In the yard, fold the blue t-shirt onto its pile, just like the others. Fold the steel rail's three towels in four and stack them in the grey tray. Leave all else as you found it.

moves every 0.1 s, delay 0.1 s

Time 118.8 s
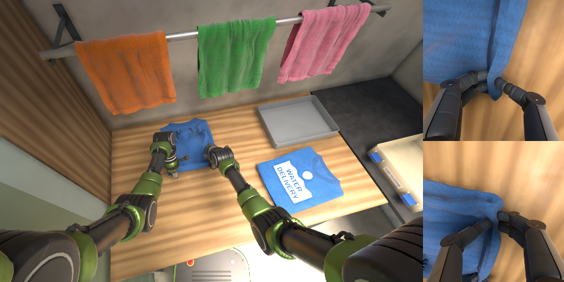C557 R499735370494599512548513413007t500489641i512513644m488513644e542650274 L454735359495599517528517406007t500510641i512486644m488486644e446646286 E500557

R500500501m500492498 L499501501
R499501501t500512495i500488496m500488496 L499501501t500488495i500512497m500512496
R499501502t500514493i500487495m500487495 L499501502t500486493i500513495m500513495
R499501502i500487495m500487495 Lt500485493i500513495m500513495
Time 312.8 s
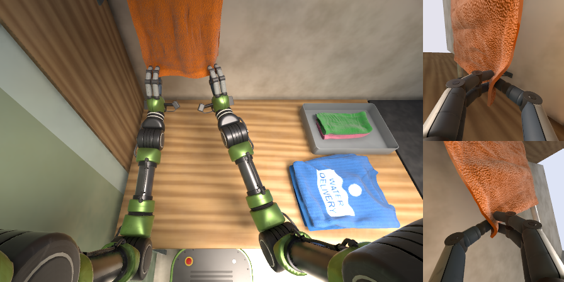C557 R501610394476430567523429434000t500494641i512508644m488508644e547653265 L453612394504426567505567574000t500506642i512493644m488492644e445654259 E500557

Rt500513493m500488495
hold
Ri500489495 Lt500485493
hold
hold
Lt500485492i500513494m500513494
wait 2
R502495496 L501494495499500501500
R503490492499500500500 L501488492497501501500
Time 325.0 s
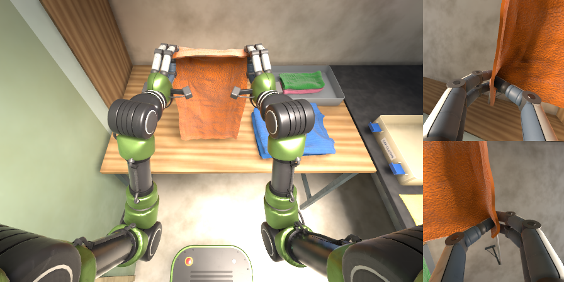C557 R526582373480473594505404473000t500494642i512507644m488507644e549652270 L474582373522473594506596526000t500506642i512493645m488493645e450652271 E500557

R500532495489500498500 L500532495490500503500
R500532497490500498500 L500532497490500502500
R500531500491500498500 L500532499491500502500
R500530506493500498500 L500530506493500501500
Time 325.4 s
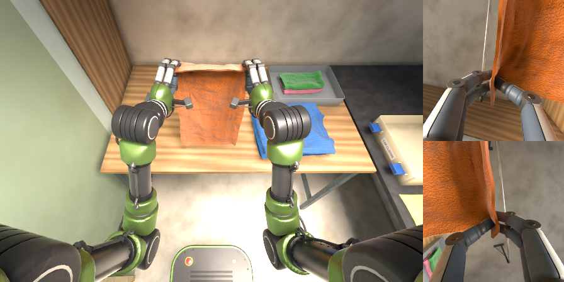C557 R526593372479484597504401484000t500494642i512507644m488507644e549653265 L474593373523484596503599515000t500506642i512493644m488493644e449653266 E500557

R501528512494500498500 L500528512494499501500
R501527516495501499500 L500527517495499501500
R500526519495501499500 L500526519495499501500
R500525520495501499500 L500525520495499501500
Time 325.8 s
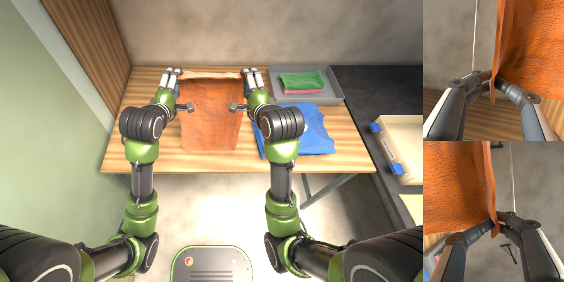C557 R526602376479491597502400491000t500494642i512507644m488507644e550653263 L474602377523491597502600509000t500506642i512493644m488493644e448653264 E500557

R500524521495501499500 L500524521495499501500
R500523522495501499500 L500523522495499501500
R500522522495501499500 L500522522495499501500
R500522523495501499500 L500522523495499501500
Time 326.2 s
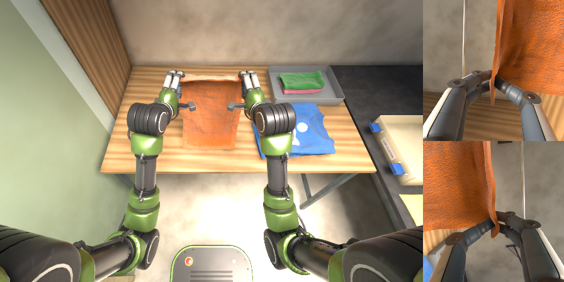C557 R526610383480497598501400497000t500494642i512507644m488507644e550653265 L474610384522497598501600503000t500506642i512493644m488493644e448653266 E500557

R500522523496501499500 L500522523495499501500
R500522523496501499500 L500522523495499501500
R500522523495501499500 L500521523495499501500
R500522523495501499500 L500522523495499501500
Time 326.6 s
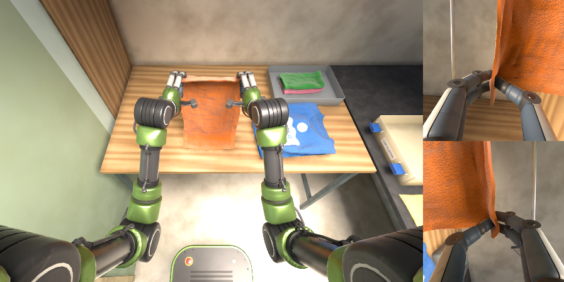C557 R526618391481502598500400502000t500494642i512507644m488507644e549652269 L474618392521502598500600498000t500506642i512493644m488493644e449652270 E500557

R500521523494501499500m500488495 L499522523495499501500
R500522523495501499500 L499522523495499501500
R500522523495501499500 L500522523495499501500
R500522523495501499500i500489495 L500521523495499501500
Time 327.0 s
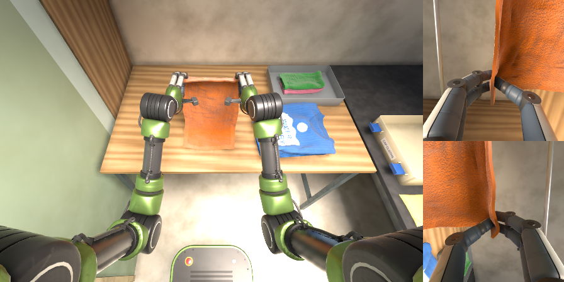C557 R526625399483508598499400508000t500494642i512507644m488507644e549650273 L474626399519508598499600492000t500506642i512493644m488493644e449651274 E500557

R500521523495501499500 L500522523495499501500
R500521523495500499500 L500521524495500501500
R500522523495500499500 L500522524495500501500
R500521524494500499500 L500521524495499501500
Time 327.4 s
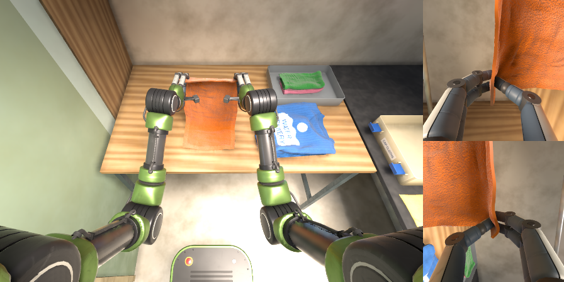C557 R526633407483513598498401513000t500494642i512507644m488507644e548649279 L474633407519513597498599487000t500506642i512493644m488493644e450649280 E500557

R500522524494501499500 L500522523494499501500
R500521524494501499500 L500521523494499501500
R500522523495501499500 L500521523494500501500
R500521523495501499500 L500521524495500501500
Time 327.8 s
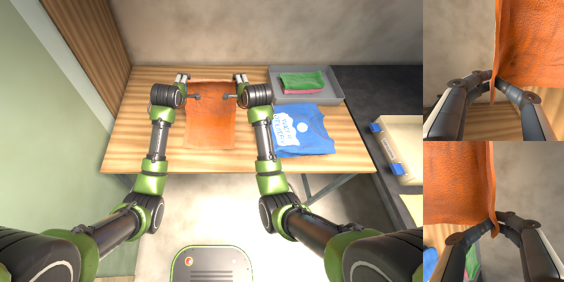C557 R526640415484520597497402519000t500494642i512507644m488507644e547646285 L475640415518520596497598481000t500506642i512493644m488493644e451646286 E500557

R500521523495501499500 L500521524495499501500
R500521523494501499500 L500521523494499501500
R500521524494500499500 L500521523494499501500
R500521524493500499500 L500521523493499501500
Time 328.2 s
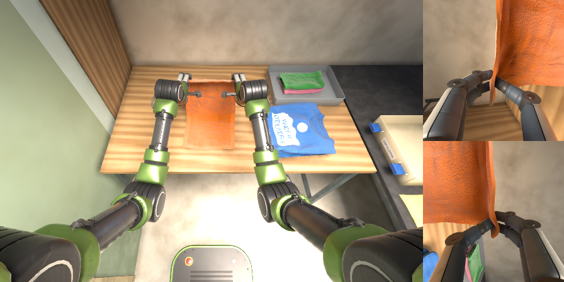C557 R526648423485526596496403525000t500494642i512507644m488507644e547642291 L475648423517526595496597475000t500506642i512493644m488493644e452642292 E500557

R500521523492501499500 L500521524493499502500
R500520524491501499500 L500520524492499502500
R500520522491501498500 L500520522491500502500
R500519513490500498500 L499520512489500502500
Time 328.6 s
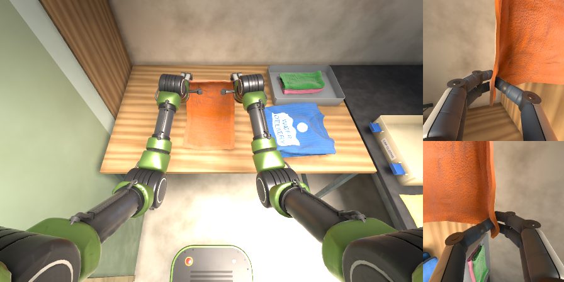C557 R527655431486534593495406534000t500494642i512507644m488507644e546637299 L475655431515534593494594467000t500506642i512493644m488493644e453637300 E500557

R500519500489500498500t500515492 L500519500488500502500
R500517486489500498500 L500518486489500501500
R500516476491499499500 L500516477491500501500
R500515471493499499500 L500515471493501501500
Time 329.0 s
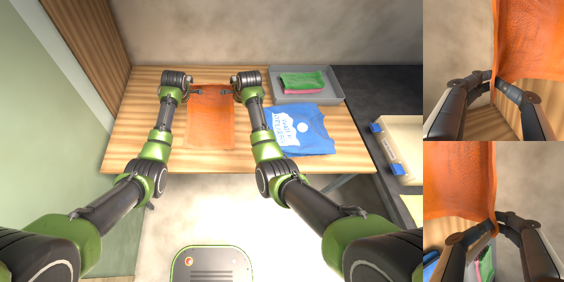C557 R527662431487545588493411544000t500494642i512507644m488507644e545633304 L475662431515545588492589456000t500506642i512493644m488493644e454633305 E500557

R500516470494499499500 L500515470494501501500
R500516470495499499500 L500516470495501501500
R500517471495499499500 L500517471495501501500
R500517471495499499500 L500518471495501501500
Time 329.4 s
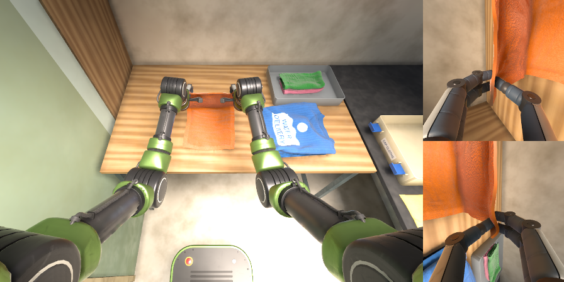C557 R526667422487551585492414550000t500494642i512507644m488507644e545637299 L475667422515551585491586450000t500506642i512493644m488493644e453637300 E500557

R500517471496500499500 L500517471496501501500
R501518471496500499500 L500518471496500501500
R501519472496500500500 L500519472496500501500
R500519473495499500500 L500519473495501501500
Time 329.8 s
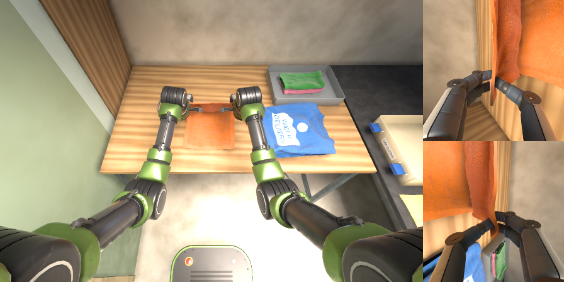C557 R526673413487555582491416554000t500494642i512507644m488507644e546641293 L475673413515555582490583446000t500506642i512493644m488493644e453641294 E500557

R500520473494499499500 L500520474494501501500
R500521474494499499500 L500521474494501501500
R500522474494499499500 L500522474494501501500
R500522475494499499500 L500522474494501501500
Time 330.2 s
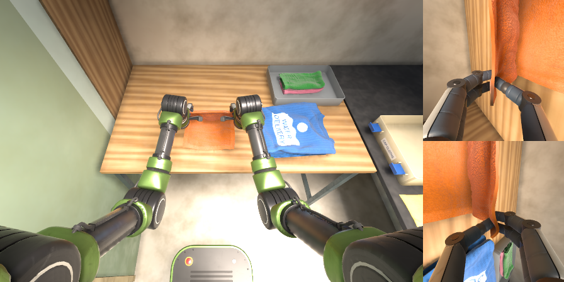C557 R526680405487560579490420559000t500494642i512507644m488507644e547645287 L474680405515560578488580441000t500506642i512493644m488493644e452645288 E500557

R500522475494499499500 L500522475494501501500
R500522475494499499500 L500522475494501501500
R500523475494499499500 L499522475494501501500
R500522475494499499500 L499523475494501501500
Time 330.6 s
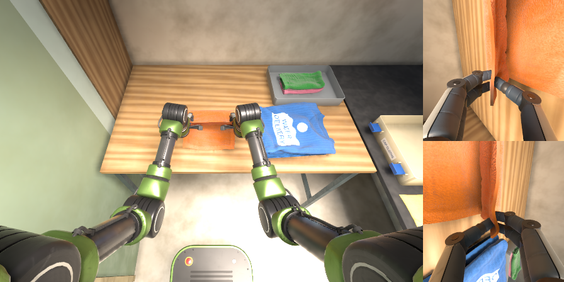C557 R526688397486565574488424564000t500494642i512507644m488506644e547647282 L474688397515566574487576436000t500506642i512493644m488493644e451647283 E500557

R500522476495499499500 L500522476495500501500
R500519479495499499500 L500519480495500501500
R501516483 L500515484496500501500
R501509490497500499500 L500509490
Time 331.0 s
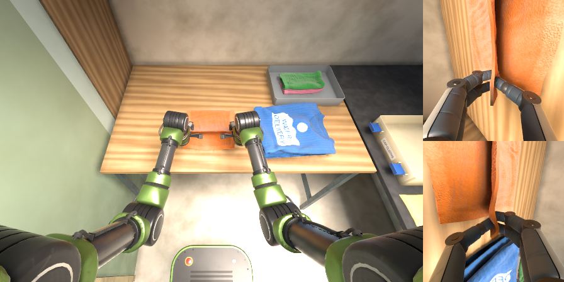C557 R526695390486570570487428569000t500494642i512507644m488506644e548649278 L474695390515570570486572432000t500506642i512493644m488493644e451649279 E500557

L500505494
R500501498
hold
hold
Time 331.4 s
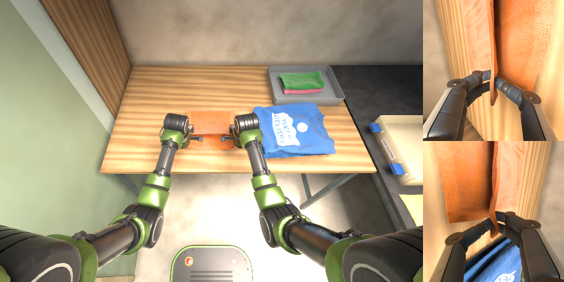C557 R526697388487571569487430570000t500494642i512507644m488506644e548649277 L474697388514571569485570430000t500506642i512493644m488493644e451649278 E500557

hold
R499502495499499500500 L499502496499500500500
R498505491498499500500 L498505493497500500500
R497508487496499499500 L497508489496500501500
R496509486495499499500 L497509488495500501500
R496510486495498499500 L497510488495500501500
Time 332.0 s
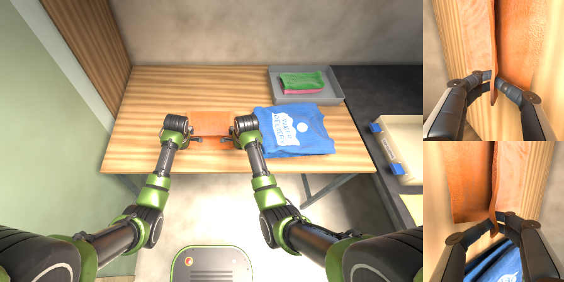C557 R526698386486573567486431571000t500494642i512507644m488506644e548649276 L474698387514573567485569429000t500506642i512493644m488493644e450649277 E500557

R496510486495498499500 L497509488495500501500
R496509487496498499500 L497508489496500501500
R497507489497499499500 L498507491497500501500
R498504492t500508496i500495498m500494497 L498504493t500492495i500506497m500506497
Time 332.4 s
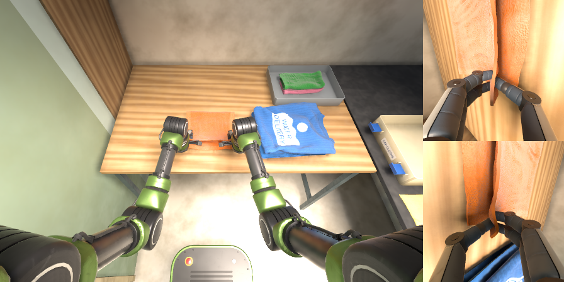C557 R524702382486576563484436575000t500494642i512507644m488506644e547650275 L473702383513576563484564425000t500506642i512493644m488493644e450650276 E500557

Rt500495501i500506501m500506501 Lt500505501i500495501m500495501
Rt500485503i500513503m500514502 L500500497499500500500t500515503i500487502m500487502
R500499498t500484504i500514503m500515503 Lt500516503i500485502m500486502
hold
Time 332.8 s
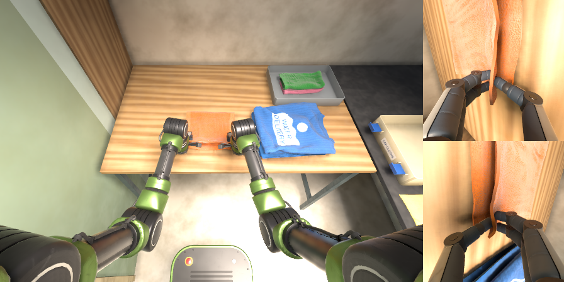C557 R524703380486577562483437576005t500489643i512512645m488511645e547650274 L472703382513578562484563424005t500511643i512489645m488489645e450650276 E500557

Rt500495501i500504501m500504501 Lt500505501i500495501
Rt500499500i500501500m500501500 Li500499500m500499500
hold
hold
L500499499
R500499498 L500499498
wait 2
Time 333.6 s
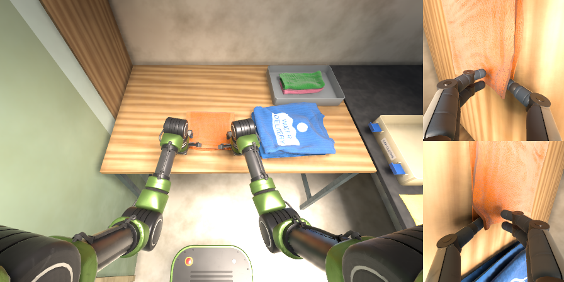C557 R524703380486578562483437576026t500478646i512521647m488521647e547650274 L472703381513578561484563424027t500523646i512479646m488479646e450650276 E500557

R500499498 L500498498
R500499498
R500498497 L500498497
R500498494 L500498494501500500500
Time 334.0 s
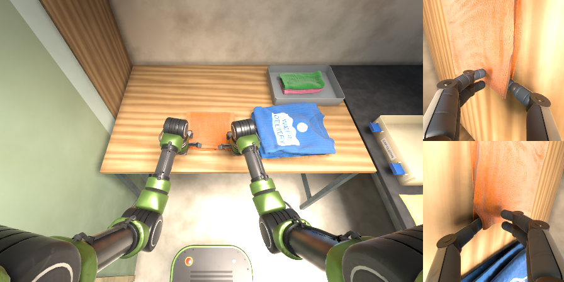C557 R524703379486578562483437576026t500478646i512521647m488521647e547650274 L472703381513578561484563424027t500523646i512479646m488479646e450650276 E500557

R500497490502499501500 L500497490502500500500
R500495486 L500495486502501500500
R500491483t500496500i500504500m500504500 L500492483t500504500i500495500m500496500
R500486483t500491500i500509500m500509500 L500486483t500508500i500491500m500491500
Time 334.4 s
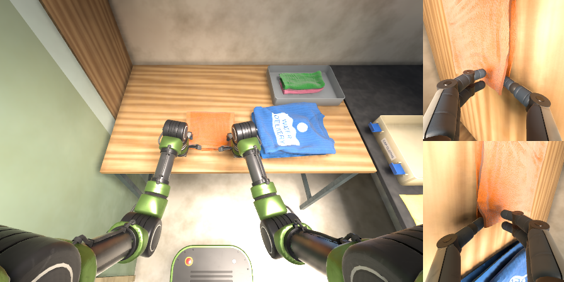C557 R524702376485577563483436575026t500478646i512521647m488521647e548651271 L472702378513577563484564425027t500523646i512479646m488479646e450651273 E500557

R500481485 L500481485
R500476489 L500475489
R500474493500499500500 L500474493
R500479496 L500479496
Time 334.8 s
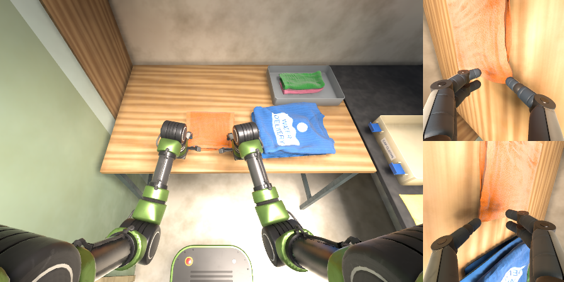C557 R524696372485576563483435574043t500469646i512529647m488530647e549652267 L472696374514577563483564425043t500530646i512470646m488470646e449652269 E500557

hold
hold
hold
hold
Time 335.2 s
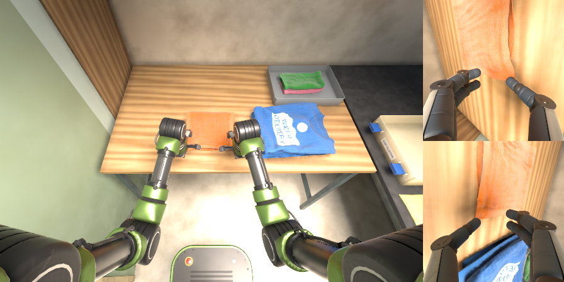C557 R524692372485576563482435574044t500469646i512530647m488530647e549652267 L472692373514577563483564425044t500531646i512470646m488470646e449652268 E500557

hold
R500502500500504501500 L502499497501497498500
R500505501500508503500 L504498495501493497500
R499510502500514505500 L507498492501487495500
R499512503500518507500 L508497490501483493500
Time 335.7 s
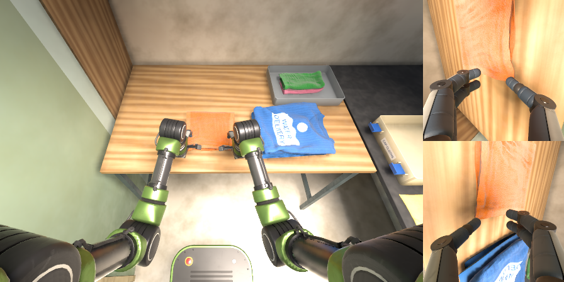C557 R524693372486576563487435575044t500469646i512530647m488530647e549652267 L473691373512576564488565425044t500531646i512470646m488470646e449652268 E500557

R498514504500522509500 L509498488501479492500
R498513505499523509500 L509499487500478491500
R498510504498523510500 L509500486499478490500
R498506503498523510500 L508501486499478490500
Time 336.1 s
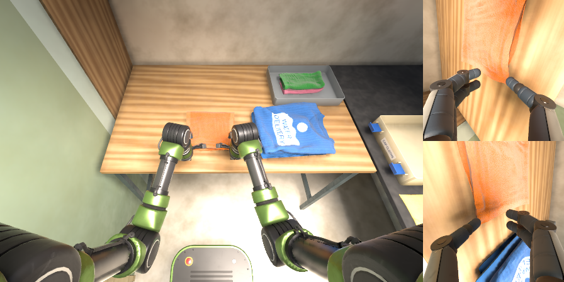C557 R523697374495576565511436576044t500469646i512530647m488530647e549652267 L476691369504575566510565425044t500531646i512470646m488470646e449653264 E500557

R499502502497523510500 L508501484498478490500
R499499500496523509500 L508501483497478490500
R499494499495523509500 L507502481496479490500
R498491498495523509500 L507503480495479490500
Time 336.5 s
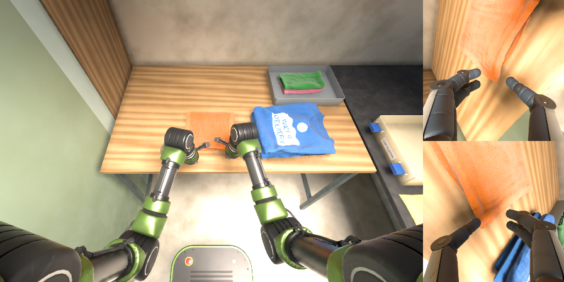C557 R523698375503578563537441572044t500469646i512530647m488530647e548652268 L478692364496577564536561429044t500531646i512470646m488470646e448654261 E500557

R498487497494522510500 L508503479495479489500
R497485496494522510500 L509502478494479489500
R497482495493522510500 L509503476493479490500
R496481493493522509500 L509503475493479490500
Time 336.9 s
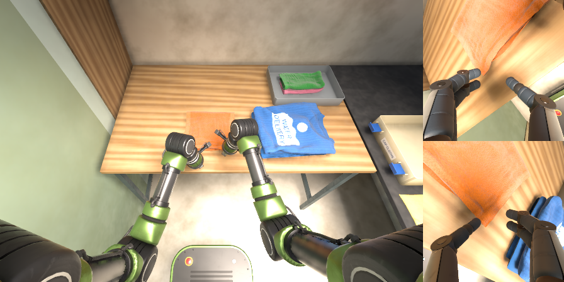C557 R523695374510582556560450563044t500469646i512530647m488530647e548651270 L480693358491581558558551437044t500531646i512470646m488470646e447654257 E500557

R496482492492522509500 L510502474492480490500
R495484491491521509500 L511502473491480490500
R493486491491521509500 L512501472490480490500
R492488490490521510500 L513501471490480490500
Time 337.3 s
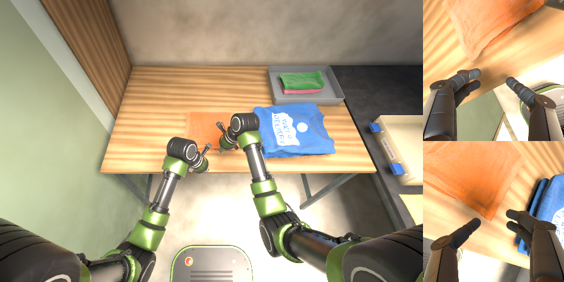C557 R521689371513588545578463550044t500469646i512530647m488530647e547651272 L483694349488587547576539448044t500531646i512470646m488470646e446655253 E500557

R491491489489521510500 L514500470489481490500
R490493487489521509500 L515499469489481490500
R489497487488520509500 L516499469488482491500
R487501486488520509500 L517499467487482491500
